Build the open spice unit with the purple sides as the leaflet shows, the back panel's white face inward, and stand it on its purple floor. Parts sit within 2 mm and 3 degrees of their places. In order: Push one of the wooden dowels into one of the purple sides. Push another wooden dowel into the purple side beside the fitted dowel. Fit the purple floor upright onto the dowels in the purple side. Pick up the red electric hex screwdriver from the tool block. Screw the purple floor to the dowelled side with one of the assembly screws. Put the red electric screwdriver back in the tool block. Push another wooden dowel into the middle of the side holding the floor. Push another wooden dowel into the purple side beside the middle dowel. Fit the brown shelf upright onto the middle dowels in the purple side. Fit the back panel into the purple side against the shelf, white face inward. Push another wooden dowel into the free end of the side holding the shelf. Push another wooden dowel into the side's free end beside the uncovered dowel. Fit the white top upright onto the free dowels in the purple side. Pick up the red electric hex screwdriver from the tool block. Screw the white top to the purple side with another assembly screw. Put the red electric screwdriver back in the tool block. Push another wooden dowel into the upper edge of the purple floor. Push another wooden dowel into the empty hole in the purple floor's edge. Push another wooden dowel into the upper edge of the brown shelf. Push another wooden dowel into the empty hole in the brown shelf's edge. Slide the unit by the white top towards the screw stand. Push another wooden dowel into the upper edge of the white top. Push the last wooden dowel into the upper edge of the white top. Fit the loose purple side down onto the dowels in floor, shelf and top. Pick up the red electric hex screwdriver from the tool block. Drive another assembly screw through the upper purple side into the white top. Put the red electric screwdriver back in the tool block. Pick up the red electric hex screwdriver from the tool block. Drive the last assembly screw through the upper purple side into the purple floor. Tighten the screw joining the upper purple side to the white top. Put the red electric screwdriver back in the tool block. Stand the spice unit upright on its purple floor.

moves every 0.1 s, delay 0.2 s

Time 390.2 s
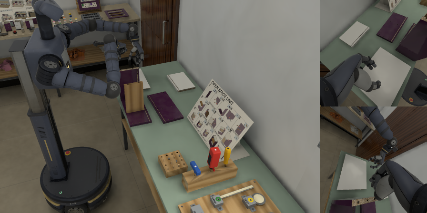C539 R434736665518598508513489599000t521544580i518547624m506544574r490540566l478539560e435732569 L453769712453582466412458520045t515483625i524423626m506423625r490459566l478461559e376716745

R494549512e495512499 L521506507500486508500
R496553506 L520506507501486507500
R497554505501501500500 L520507507501486507500
R497553505 L519507508500486508500
R497552505500501500500 L519508508500487508500
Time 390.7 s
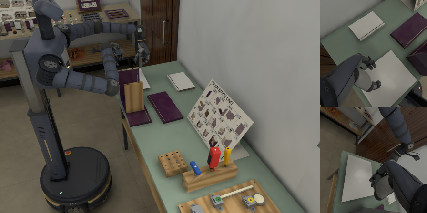C539 R428759677520598507518490598000t521544580i518547624m506544574r490540566l478539560e432735574 L464772716452574453417445498045t515483625i524423626m506423625r490459566l478461559e387718739

R498552505 L519511507500487507500
R497550504 L516514506501489506500
R498541502e489515499 L510518504501493504500
R499530501e493509499 L504520501
R499516500 L500514500
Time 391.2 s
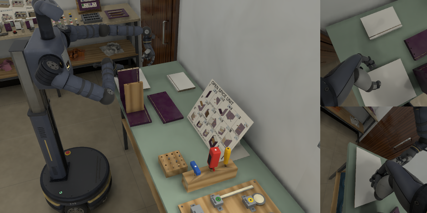C539 R427787679520598506519490598000t521544580i518547624m506544574r490540566l478539560e424749573 L474778720455568442428434479045t515483625i524423626m506423625r490459566l478461559e400719729

R499505500
hold
hold
hold
L500500500
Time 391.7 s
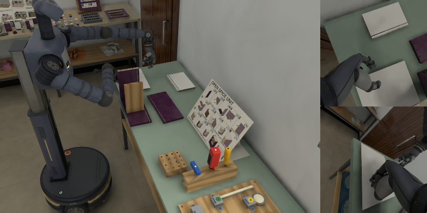C539 R426795680520598507519490598000t521544580i518547624m506544574r490540566l478539560e422751573 L475783720455567441429433477045t515483625i524423626m506423625r490459566l478461559e402721726

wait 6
R501500499
hold
hold
hold
R499509500
R498517501500501500500
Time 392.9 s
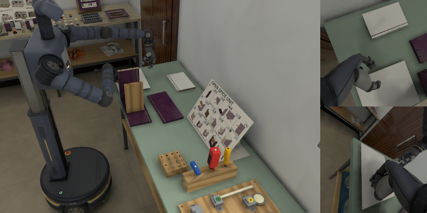C539 R427795679520598507519490598000t521544580i518547624m506544574r490540566l478539560e422751572 L475783720455567441429433477045t515483625i524423626m506423625r490459566l478461559e402721726

R498518501
R499513500
R500509499
R500506500
R500508499i499501500
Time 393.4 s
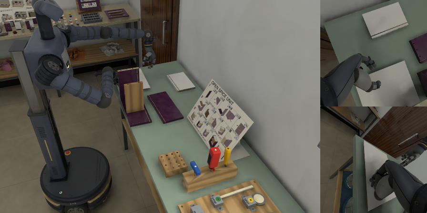C539 R426801680520598506520490597000t521544580i518547624m506544574r490540566l478539560e420754573 L475783720455567441429433477045t515483625i524423626m506423625r490459566l478461559e402721726

R500510499
R501510499i499503501
R501509499i499503501
R501508498
R501508498i499505501
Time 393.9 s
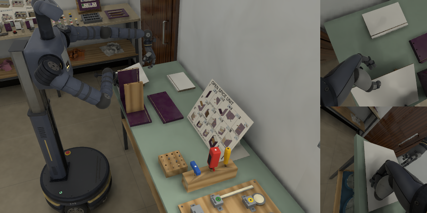C539 R426804680520598507520489597000t521544580i518546624m506544574r490540566l478539560e419755573 L475783720455568441429433477045t515483625i524423626m506423625r490459566l478461559e402721726

R501508498i499505502
Ri499504501
hold
Ri499503501
Ri499505502 L499500500
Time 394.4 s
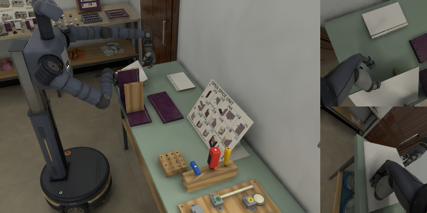C539 R426804680520598508519488597000t521544580i518545623m506544574r490540566l478539560e419755573 L475783720455568441429433477045t515483625i524423626m506423625r490459566l478461559e402721726

L491500497500499501500
Ri499504502 L482501494
L478505494
Ri499506502 L480509495
Ri499507502 L481511494
L484511494e483501511
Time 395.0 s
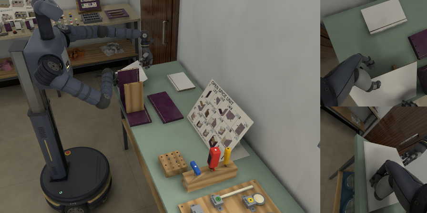C539 R426804680520598507520489597000t521544580i518545624m506544574r490540566l478539560e419755573 L468784717456568441430433476045t515483625i524423626m506423625r490459566l478461559e394722733

Ri498508502 L490507497e490498507
hold
hold
hold
Lr500501501
